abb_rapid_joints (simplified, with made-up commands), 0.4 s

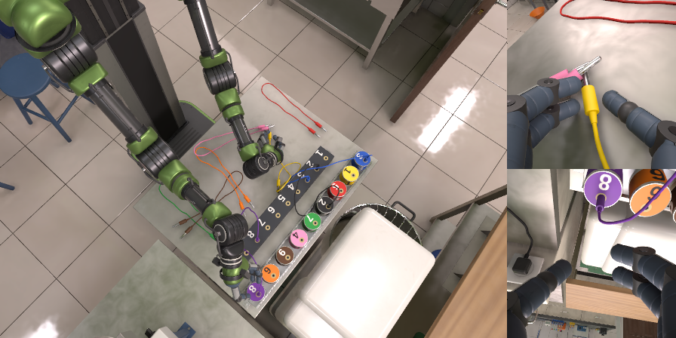R joints 4 43 67 -39 -67 -98, 837 -340 222, 53 -2 -85, -24 96 -17, 36, tips 0 -27 146, 12 26 147, -12 26 146. L joints -26 31 47 -49 -98 -155, 511 159 20, -58 65 -49, 82 45 -36, 19, tips 0 19 145, 12 -18 146, -12 -17 146. Torso joints 623. Base. Camera 855 -362 1369, -21 26 -94, 76 65 1
T_ROB_R: MoveAbsJ [4.3,43.3,67.0,-39.3,-67.3,-98.4], v10, fine, tool0;
T_ROB_R: g_MoveTo 36.1;
T_ROB_R: Set_thumb [0.0,-27.2,145.9];
T_ROB_R: Set_index [11.5,25.8,146.7];
T_ROB_R: Set_middle [-11.5,26.4,146.4];
T_ROB_L: MoveAbsJ [-25.5,31.2,47.0,-49.3,-97.8,-155.4], v10, fine, tool0;
T_ROB_L: g_MoveTo 19.1;
T_ROB_L: Set_thumb [0.0,18.7,144.7];
T_ROB_L: Set_index [11.5,-17.6,145.7];
T_ROB_L: Set_middle [-11.5,-17.4,145.8];
Set_torso [622.7];
Set_base [0.0,0.0,0.0];

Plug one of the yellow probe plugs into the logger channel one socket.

T_ROB_R: MoveAbsJ [4.3,43.5,66.5,-39.4,-67.1,-98.3], v10, fine, tool0;
T_ROB_R: Set_thumb [0.0,-27.3,146.0];
T_ROB_R: Set_index [11.5,25.7,146.8];
T_ROB_R: Set_middle [-11.5,26.2,146.5];
T_ROB_L: MoveAbsJ [-25.7,31.9,44.5,-49.0,-96.8,-153.9], v30, fine, tool0;
T_ROB_L: g_MoveTo 22.6;
T_ROB_L: Set_thumb [0.0,21.1,145.9];
T_ROB_L: Set_index [11.5,-18.7,145.9];
T_ROB_L: Set_middle [-11.5,-18.5,145.9];
Set_base [0.1,0.0,0.0];
